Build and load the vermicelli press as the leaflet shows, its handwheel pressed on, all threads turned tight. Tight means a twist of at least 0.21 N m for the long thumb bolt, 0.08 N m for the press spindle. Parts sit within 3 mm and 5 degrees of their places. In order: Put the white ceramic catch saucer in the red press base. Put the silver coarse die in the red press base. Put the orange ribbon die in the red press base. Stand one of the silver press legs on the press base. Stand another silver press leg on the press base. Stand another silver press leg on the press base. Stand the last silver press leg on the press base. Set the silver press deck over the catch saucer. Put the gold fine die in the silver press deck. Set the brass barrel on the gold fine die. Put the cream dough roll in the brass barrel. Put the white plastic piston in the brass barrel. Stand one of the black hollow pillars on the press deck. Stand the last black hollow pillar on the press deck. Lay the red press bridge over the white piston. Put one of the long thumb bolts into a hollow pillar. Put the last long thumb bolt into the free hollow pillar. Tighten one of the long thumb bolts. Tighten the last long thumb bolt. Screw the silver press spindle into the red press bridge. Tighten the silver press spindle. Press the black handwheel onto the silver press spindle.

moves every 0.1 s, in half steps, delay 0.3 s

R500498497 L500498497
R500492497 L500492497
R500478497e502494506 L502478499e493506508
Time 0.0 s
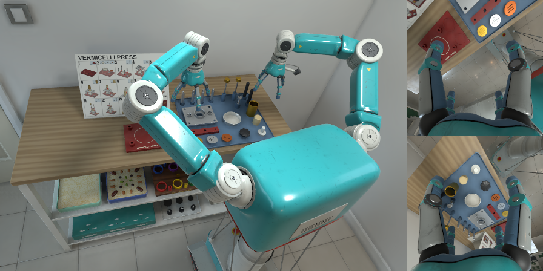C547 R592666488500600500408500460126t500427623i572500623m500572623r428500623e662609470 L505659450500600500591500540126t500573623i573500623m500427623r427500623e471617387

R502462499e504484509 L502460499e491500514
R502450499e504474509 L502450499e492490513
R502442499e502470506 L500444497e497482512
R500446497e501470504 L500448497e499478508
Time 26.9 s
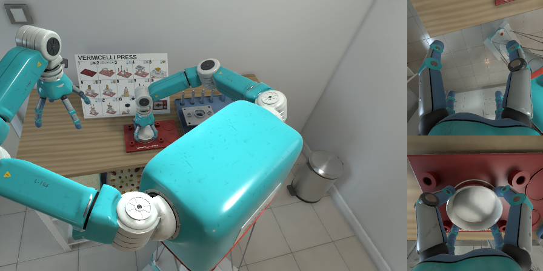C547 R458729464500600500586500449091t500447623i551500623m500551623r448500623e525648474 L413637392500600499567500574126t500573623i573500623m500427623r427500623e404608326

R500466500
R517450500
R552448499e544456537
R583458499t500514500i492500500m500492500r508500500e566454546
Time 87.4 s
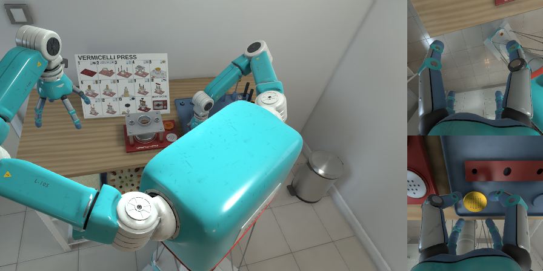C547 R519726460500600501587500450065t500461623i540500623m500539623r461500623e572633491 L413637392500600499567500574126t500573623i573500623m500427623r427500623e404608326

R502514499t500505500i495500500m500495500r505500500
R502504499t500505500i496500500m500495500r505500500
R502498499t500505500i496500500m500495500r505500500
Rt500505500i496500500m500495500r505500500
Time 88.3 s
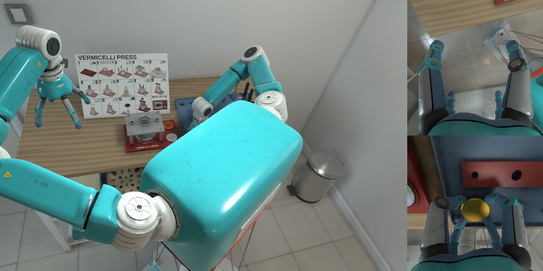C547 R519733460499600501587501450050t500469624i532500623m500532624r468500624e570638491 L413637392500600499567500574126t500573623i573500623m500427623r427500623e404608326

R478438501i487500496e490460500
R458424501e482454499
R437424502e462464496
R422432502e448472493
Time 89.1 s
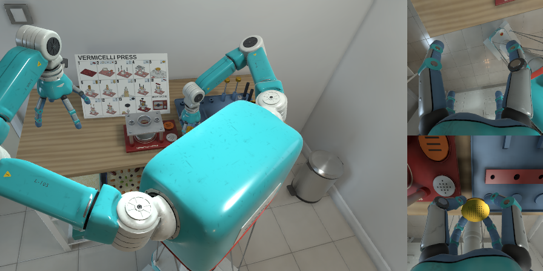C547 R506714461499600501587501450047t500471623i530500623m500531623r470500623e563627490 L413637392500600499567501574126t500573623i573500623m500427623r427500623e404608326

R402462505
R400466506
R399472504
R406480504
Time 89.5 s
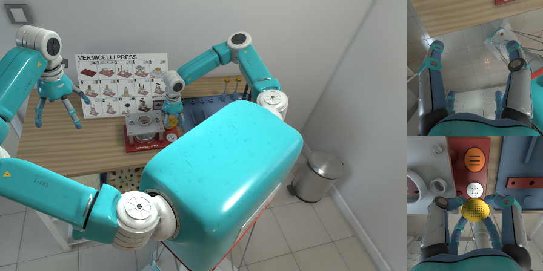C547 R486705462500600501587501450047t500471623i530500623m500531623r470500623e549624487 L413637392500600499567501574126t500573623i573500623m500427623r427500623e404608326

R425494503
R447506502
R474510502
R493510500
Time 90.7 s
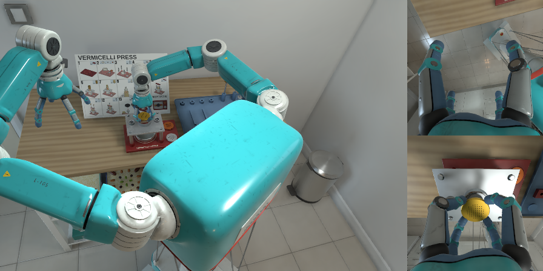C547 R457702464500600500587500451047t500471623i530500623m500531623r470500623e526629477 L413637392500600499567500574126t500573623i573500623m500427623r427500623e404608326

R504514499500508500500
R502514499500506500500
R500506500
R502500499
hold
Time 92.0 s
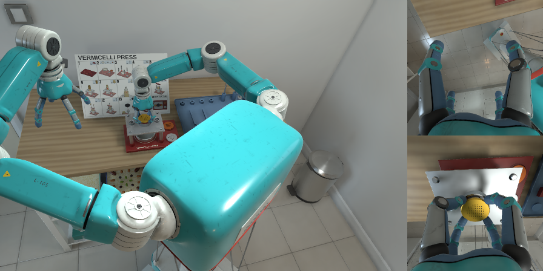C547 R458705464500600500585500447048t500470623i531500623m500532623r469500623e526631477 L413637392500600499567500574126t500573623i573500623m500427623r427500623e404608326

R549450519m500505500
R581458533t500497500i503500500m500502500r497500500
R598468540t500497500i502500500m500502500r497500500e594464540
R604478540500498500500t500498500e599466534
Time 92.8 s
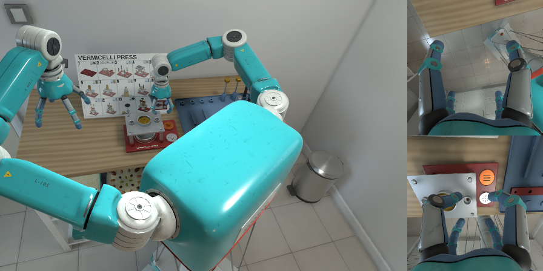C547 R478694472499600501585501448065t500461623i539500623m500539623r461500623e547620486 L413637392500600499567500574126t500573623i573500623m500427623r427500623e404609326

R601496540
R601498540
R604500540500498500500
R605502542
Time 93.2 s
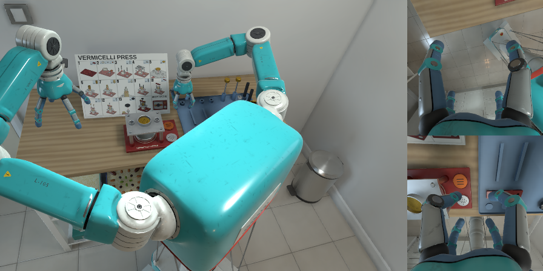C547 R500693482499600501585501448066t500460623i539500623m500539623r460500623e570617489 L413637392500600499567500574126t500573623i573500623m500427623r427500623e404608326

R605502542
R602504542
R601506540
R601508540
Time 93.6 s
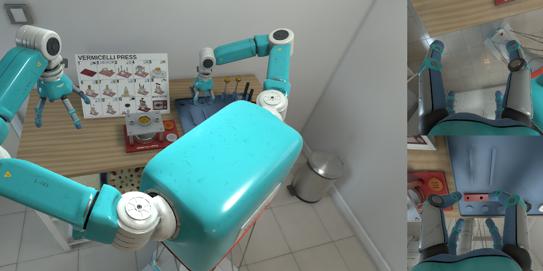C547 R522694491499600501586501449066t500460623i539500623m500539623r460500623e591616486 L413637392500600499567500574126t500573623i573500623m500427623r427500623e404608326

R602508542
R603510543
R601512540500498500500
R601516540
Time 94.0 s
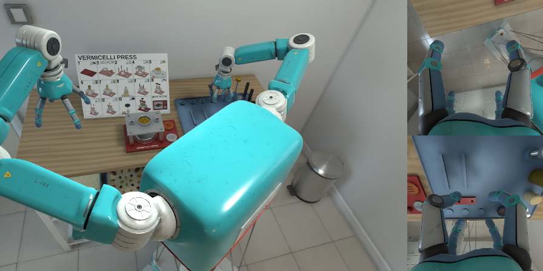C547 R544695499499600501586501449066t500460623i539500623m500539623r460500623e609615478 L413637392500600499567500574126t500573623i573500623m500427623r427500623e404608326

R601518540
R599522541
R598528540503500500500
R592534537
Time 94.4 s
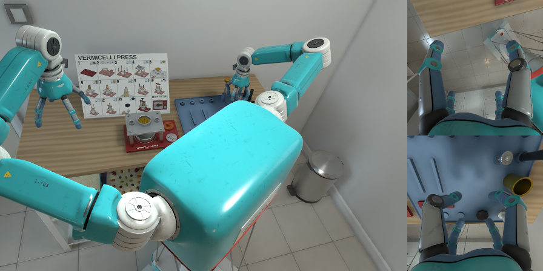C547 R566699509499600501586501450066t500460623i539500623m500539623r460500623e620613470 L414637392500600499567500574126t500573623i573500623m500427623r427500623e404608326

R573538529
R546540519
R520530507
R506518501
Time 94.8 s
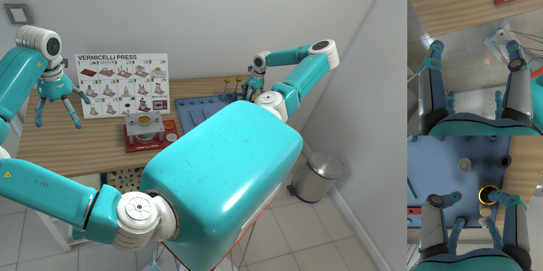C547 R587705517499600501586502450066t500460623i539500623m500539623r460500623e624613466 L414637392500600499567500574126t500573623i573500623m500427623r427500623e404608326

hold
hold
hold
hold
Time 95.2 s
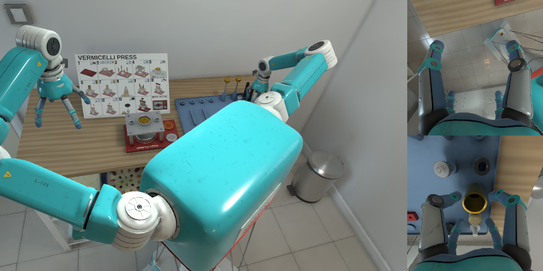C547 R593712520499600501586502450066t500460623i539500623m500539623r460500623e622615468 L413637392500600499567500574126t500573623i573500623m500427623r427500623e404608326

R500498500500498500500
hold
R502498499
hold
R502500499
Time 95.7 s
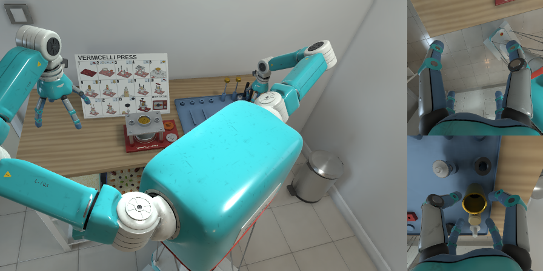C547 R593712520499600502587502450066t500460623i539500623m500539623r460500623e622615469 L413637392500600499567500574126t500573623i573500623m500427623r427500623e404608326

R500518500
R497536502499500498500t500504500i496500500m500496500r504500500
R497538502t500505500i495500500m500495500r505500500
R500530500t500505500i495500500m500495500r505500500
R502514499t500505500i495500500m500495500r505500500
R502502499t500505500i495500500m500495500r505500500
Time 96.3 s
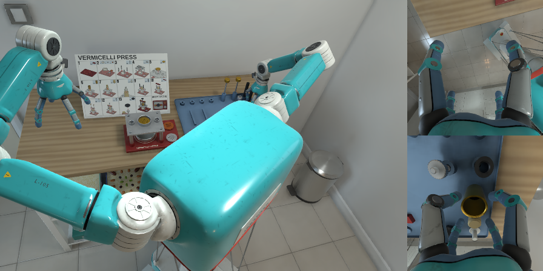C547 R593717520500600501587501451065t500461623i539500623m500539623r461500623e620616471 L414637392500600499567500574126t500573623i573500623m500427623r427500623e404608326

Rt500505500i495500500m500495500r505500500
Rt500505500i495500500m500495500r506500500
Rt500501500i495500500m500499500r500500499
R502498499t500504499i495500499m500494498r506500498
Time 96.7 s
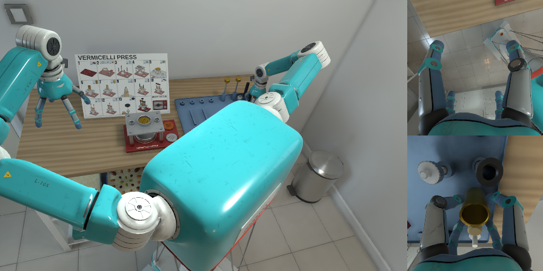C547 R593721520500600501587501450052t500468623i533500623m500533623r467500623e619618473 L414637392500600499567500574126t500573623i573500623m500427623r427500623e404608326

Rt500511496i486500495m500484494r516500494
Rt500517493i478500490m500475490r525500490
R499488498t500518492i476500489m500474489r527500489
R495468496t500517493i477500490
R476446490
R446434477500500500500
R421434466
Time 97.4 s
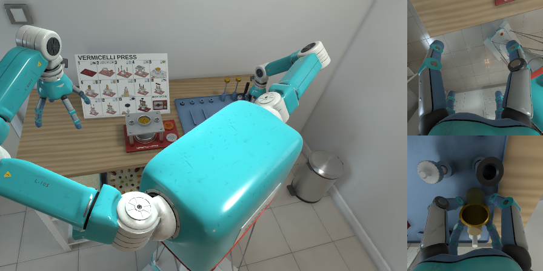C547 R593721520500600501587500450046t500471623i528500622m500531623r469500623e619618472 L413637392500600499567501574126t500573623i573500623m500427623r427500623e404608326

R409442460
R406450460
R402454458
R402460458
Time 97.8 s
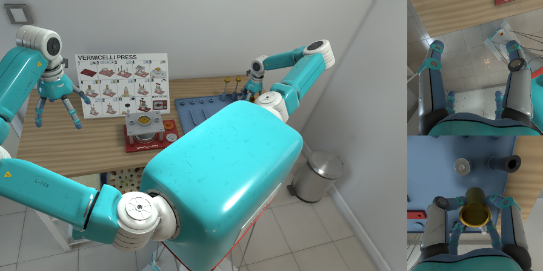C547 R582709516500600501587500450046t500472622i528500622m500531623r469500623e621615469 L414637392500600499567501574126t500573623i573500623m500427623r427500623e404608326

R399462457
R399464457
R398464456
R401466456e437502536
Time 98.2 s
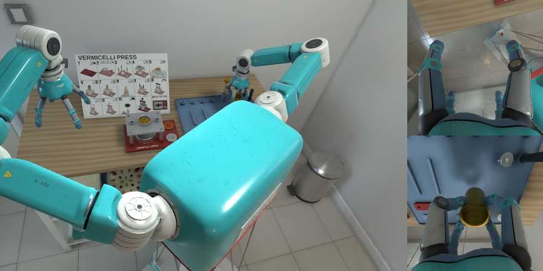C547 R562700507500600501587500450046t500472622i528500622m500531623r469500623e617615472 L414637392500600499567501574126t500573623i573500623m500427623r427500623e404608326

R401468456
R398470456
R400472454
R399472457i477501491m499474489r526501490
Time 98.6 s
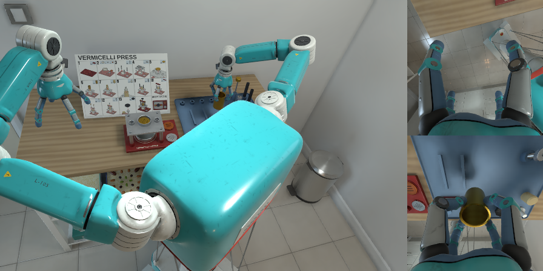C547 R540693498500600501587500450046t500472622i528500622m500531623r469500623e606616480 L414637392500600499567501574126t500573623i573500623m500427623r427500623e404608326

R398474456i477501491m499474489r526501490e404500521
R398476456i477501491m499474489r526501490e399500514
R398476456i477501490m499474489r526501489e399500507
R398478456i477501490m498474489r526501489e396500500
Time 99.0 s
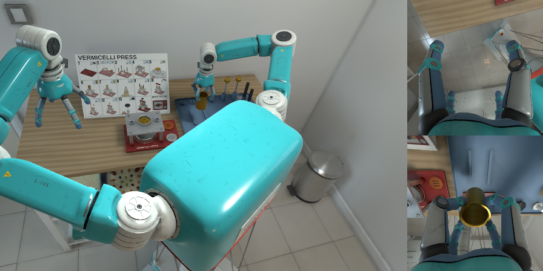C547 R518688489500600501587500450046t500472622i528500622m500531623r469500623e588618487 L413637392500600499567501574126t500573623i573500623m500427623r427500623e404608326

R398480456i477501490m498474489r526501489e395500492
R398484456i477501490m498474489r526501489e395504485
R398486456i477501490m498474489r526501489e396502477
R400492454i477501490m498474489r526501489
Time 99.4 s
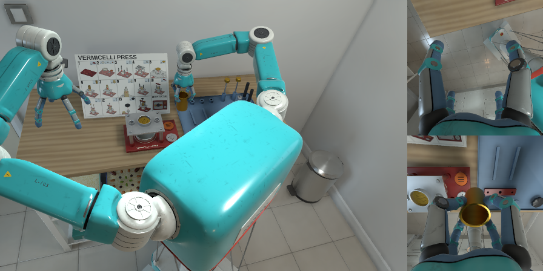C547 R495684480500600501587500450046t500472622i528500623m500531623r469500623e566617489 L413637392500600499567501574126t500573623i573500623m500427623r427500623e404609326

R400498454i477501490m498474489r526501489
R412508461i477501490m498474489r526501489
R436520470i477501490m498474489r526501489
R463524483i477502490m498474489r526502489
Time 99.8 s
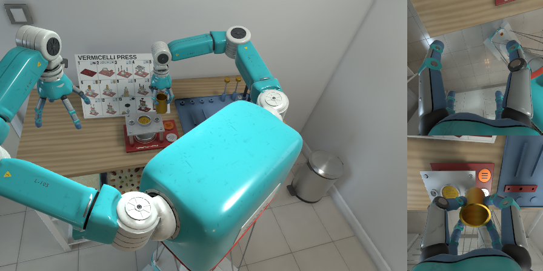C547 R473682470500600500587500450046t500472622i528500623m500531623r469500623e544618484 L413637392500600499567501574126t500573623i573500623m500427623r427500623e404609326

R487520492i477502490m498474489r526502489
R499510498i477502490m498474489r526502489
Ri477502490m498474489r526502489
Ri477502490m497474489r526502489
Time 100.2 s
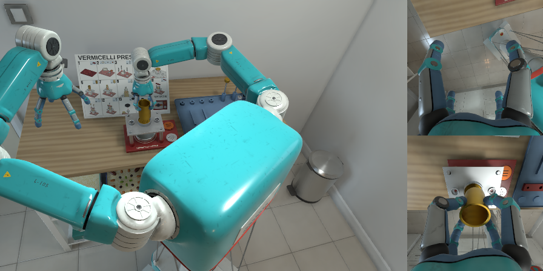C547 R458687464500600500587500450046t500472622i528500623m500531623r469500623e528623477 L413637392500600499567500574126t500573623i573500623m500427623r427500623e404608326

Ri477502490m497474489r526502489
Ri477502490m497474489r526502489
Ri477502490m497474489r526502489
Ri477502490m497474489r526502489
Ri477502490m497474489r526502489
Ri477502490m497474489r526502489
Ri477502490m497474489r526502489
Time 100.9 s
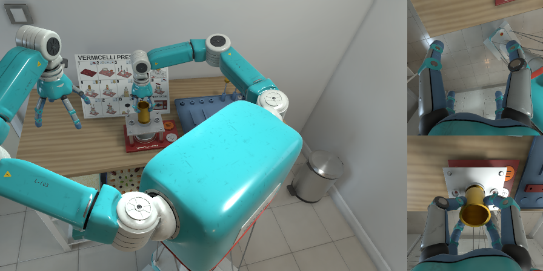C547 R458689464500600500587500450046t500472622i528500623m500531623r469500623e528624477 L413637392500600499567500574126t500573623i573500623m500427623r427500623e404608326

R503494498500502500500i477502490m497474489r526502489
Ri477502490m497474489r526502489
Ri477502490m497474489r526502489
R502500499i477502490m497474489r526502489
R503508500i477502490m497474489r526502489
R503512500t500516494i477502490m497474489r526502489
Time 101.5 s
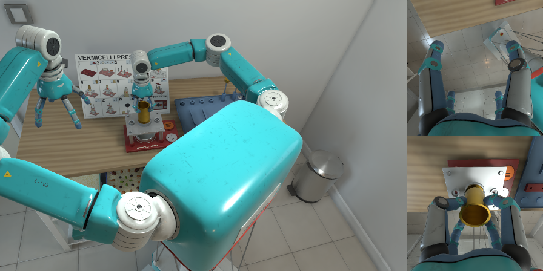C547 R458689464500600500586500449046t500472622i528500623m500531623r469500623e528624477 L413637392500600499567500574126t500573623i573500623m500427623r427500623e404609326

R502512499i477502490m497474489r526502489
R502510499i478502490m496474489r526502489
R502510499i478502490m496474489r527502489
R502506499i478502490m496474489r527502489
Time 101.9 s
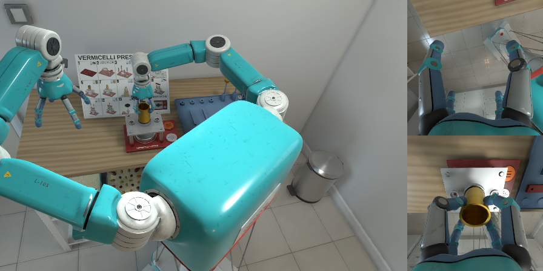C547 R458691464500600500586500449046t500472622i528500623m500531623r469500623e528625477 L413637392500600499567501574126t500573623i573500623m500427623r427500623e404609326

Ri478503490m496474489r527502489
Ri478503490m496473488r527503489
Ri478503490m496473488r527503489
Ri478503490m496473488r527503489
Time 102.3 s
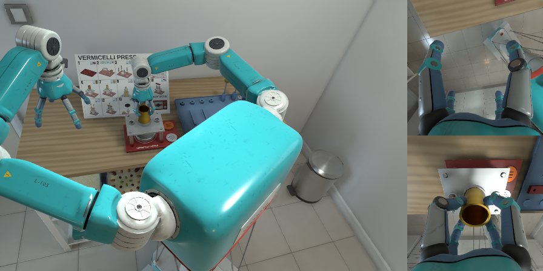C547 R458694464500600500586500449046t500472623i528500622m500531623r469500623e528627477 L413637392500600499567500574126t500573623i573500623m500427623r427500623e404609326

Ri478503490m496473488r527503489
R502496499t500512496i483502494m497479493r521502493
R502498499t500504499i494501498m499493498r507501498
Rt500499500i501500500m500501500r499500500
R500498497t500498500i502500500m500502500r498500500
R500494497t500497500i503500500m500503500r497500500
R502472499t500496500i503500500m500504500r496500500
R507450500t500493500i508500500m500507500r494500500
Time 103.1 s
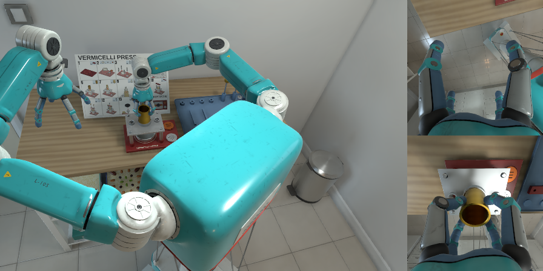C547 R458694464500600500586500449048t500470623i530500623m500532623r468500623e528627477 L413637392500600499567500574126t500573623i573500623m500427623r427500623e404608326

R538442507t500494500m500505500
R573448519t500501500i499500500m500499500r501500500
R599464527t500507499i490500498m500490498r509500498
R610484529t500503500i497500500m500497500r503500500
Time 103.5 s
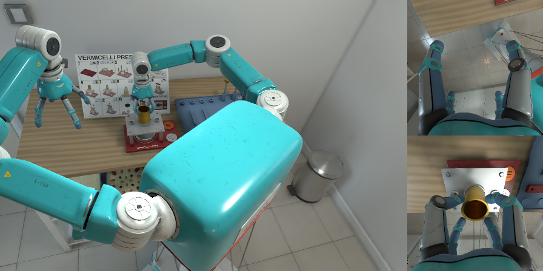C547 R458689464500600500586500450057t500465623i534500623m500536623r464500623e529624478 L413637392500600499567500574126t500573623i573500623m500427623r427500623e404609326

R612498527t500504499i494500499m500493499r507500499
R612504527t500499501i502500501m500501501r500500501
R612508527
R610510529499498498500e606492507
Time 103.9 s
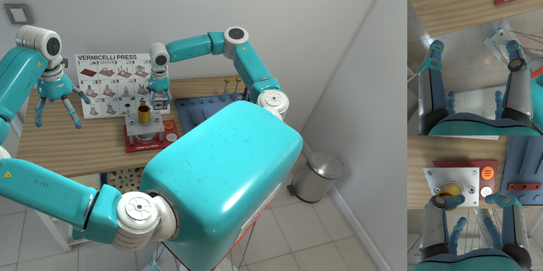C547 R477682469500600501586501450052t500468623i531500622m500532622r467500622e547618485 L414637392500600499567500574126t500573623i573500623m500427623r427500623e404609326

R610512529e610492499
R610514529i501500500e609494490
R612516527
R610516529500500500500
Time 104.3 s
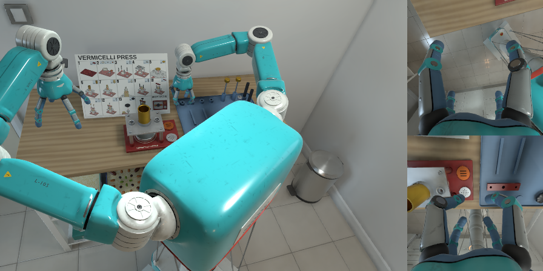C547 R500684476500600501587500450053t500467623i532500623m500533623r467500623e570617489 L413637392500600499567500574126t500573623i573500623m500427623r427500623e404608326

R610518529
R607520528
R607522528
R607522528
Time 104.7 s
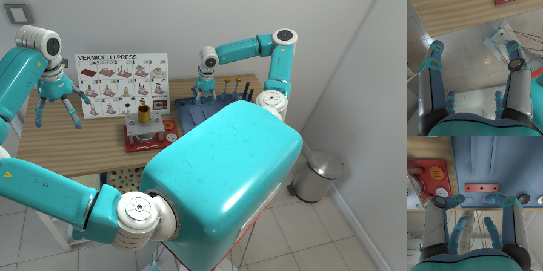C547 R524688482500600500587500450053t500466624i533500623m500533623r467500623e594616485 L413637392500600499567500574126t500573623i573500623m500427623r427500623e404609326

R607524528
R606526527
R604528528
R606530529
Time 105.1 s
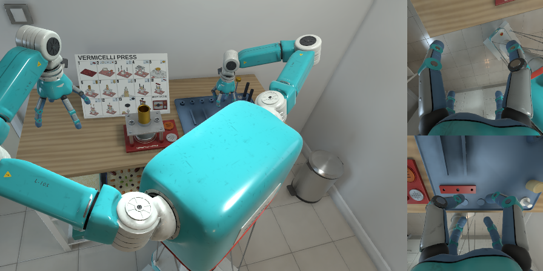C547 R547693488500600500587500450053t500466624i533500623m500533623r467500623e614614475 L413637392500600499567500574126t500573623i573500623m500427623r427500623e404609326

R604532528500498500500
R604536528
R600542526e519496476
R595546525e512504489
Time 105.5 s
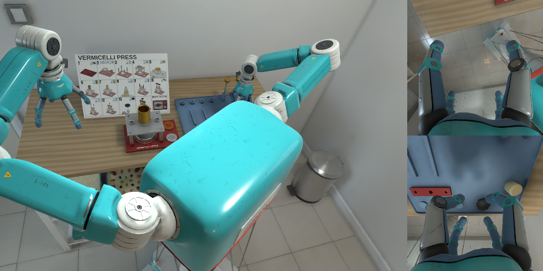C547 R570700494500600500587500450053t500466624i533500623m500533623r467500623e625611464 L413637392500600499567500574126t500573623i573500623m500427623r427500623e404609326

R573548519
R549548513
R525536507
R508518501
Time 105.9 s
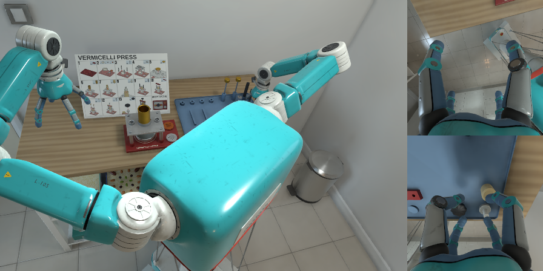C547 R591709500500600500587500451053t500466624i533500623m500533623r467500623e629610458 L414637392500600499567500574126t500573623i573500623m500427623r427500623e404608326

R502506499
hold
hold
R499498498
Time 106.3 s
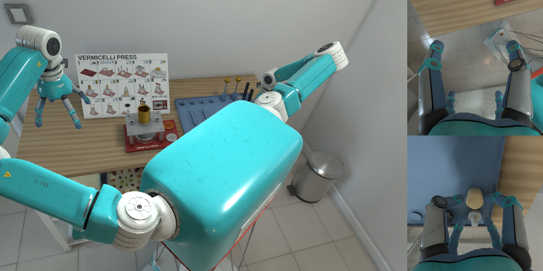C547 R598717502500600500587500451053t500467624i533500623m500533623r467500623e628611461 L413637392500600499567501574126t500573623i573500623m500427623r427500623e404608326

hold
hold
hold
R500516500
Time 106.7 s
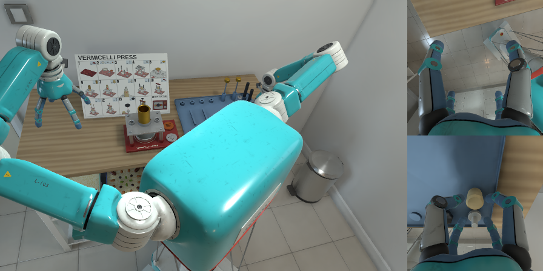C547 R598718502500600500587500451053t500467624i533500623m500533623r467500623e628611461 L413637392500600499567500574126t500573623i573500623m500427623r427500623e404608326

R500536500503500500500t500505500i496500500m500496500r504500500
R500538500t500506500i495500500m500495500r505500500
R500528500t500506500m500495500r505500500
R502514499t500506500i495500500m500495500r505500500
Rt500506500i495500500m500495500r505500500
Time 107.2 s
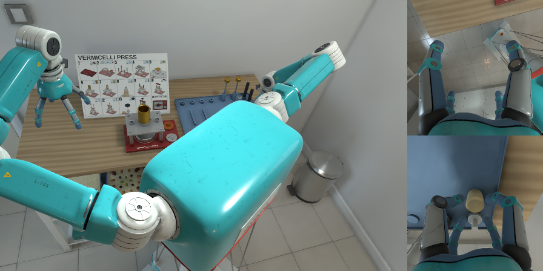C547 R598722502500600501587500451052t500467624i533500623m500533623r468500623e626613464 L414637392500600499567500574126t500573623i573500623m500427623r427500623e404608326

Rt500506500i495500500m500495500r505500500
Ri495500500m500495500r505500500
Rt500500499i495500500m500499500r501500500
Rt500504498i496500499m500495498r505500498
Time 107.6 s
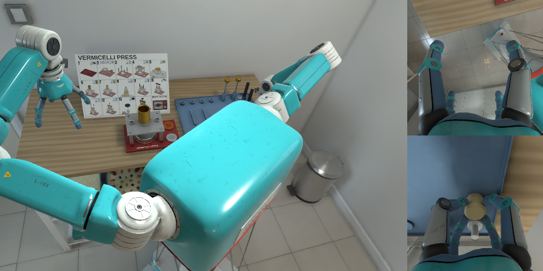C547 R598726502500600501587501451038t500475624i527500623m500527623r474500623e625614466 L414637392500600499567500574126t500573623i573500623m500427623r427500623e404608326

R499496498i497500498
R496478498
R488458497r504500499
R462440488
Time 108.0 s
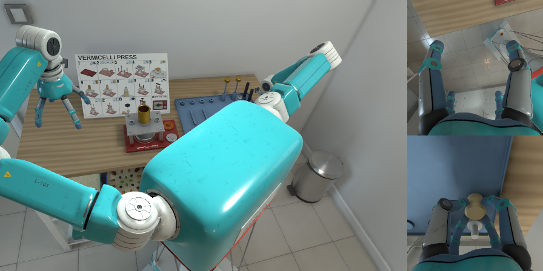C547 R598726502500600501587501451036t500477623i524500624m500526624r475500623e625614466 L414637392500600499567500574126t500573623i573500623m500427623r427500623e404608326

R433432480
R415434475
R407440474
R401444473
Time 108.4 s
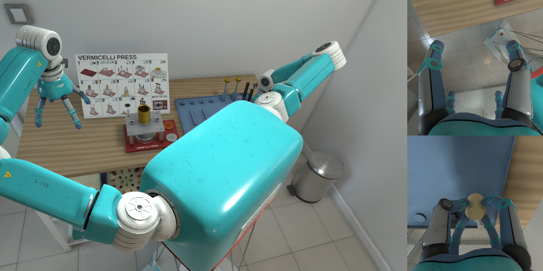C547 R592716500500600501587501451034t500477623i524500623m500525623r475500623e627612463 L414637392500600499567501574126t500573623i573500623m500427623r427500623e404608326

R400448472
R399452470
R397454471
R397454471498502501500
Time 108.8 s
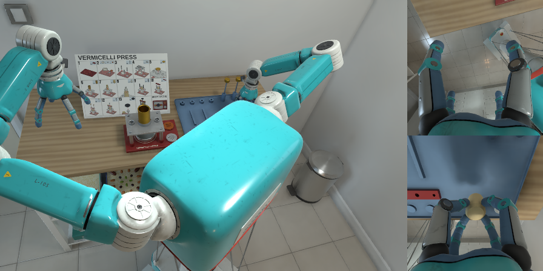C547 R571704495500600502587501451034t500478623i524500623m500525623r476500623e626611464 L414637392500600499567501574126t500573623i573500623m500427623r427500623e404608326

R397456471
R396458470e427504549
R396460470
R397460471
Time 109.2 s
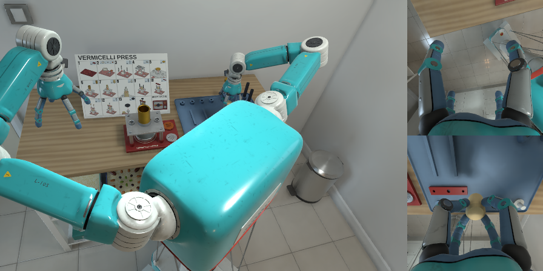C547 R549694489500600501587501450034t500478623i524500623m500525623r476500623e617614472 L414637392500600499567501574126t500573623i573500623m500427623r427500623e404608326

R397462471
R397462471
R396464470
R395466468
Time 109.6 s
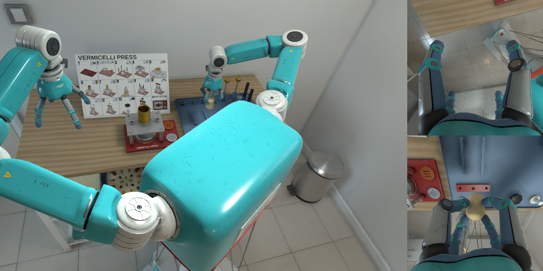C547 R527686483500600501587501450034t500478623i524500623m500525623r476500623e600614482 L413637392500600499567500574126t500573623i573500623m500427623r427500623e404609326

R393468469e390490506
R393468469
R394470471
R395474468
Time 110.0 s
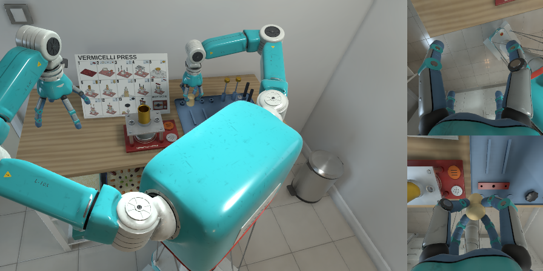C547 R504679476500600501587501450034t500478623i524500623m500525623r476500623e578614488 L413637392500600499567501574126t500573623i573500623m500427623r427500623e404609326

R393478469
R393484469
R396490470501500502500
R417506474
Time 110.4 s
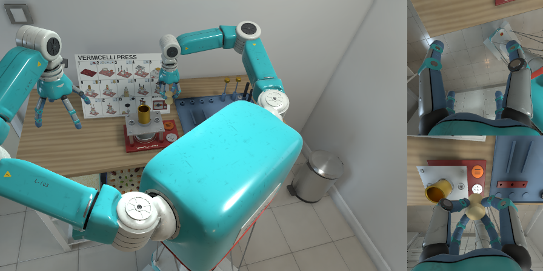C547 R481674470500600501587500450034t500478623i524500623m500525623r476500623e554613486 L413637392500600499567501574126t500573623i573500623m500427623r427500623e404608326

R443520482
R472522493
R493516498
hold
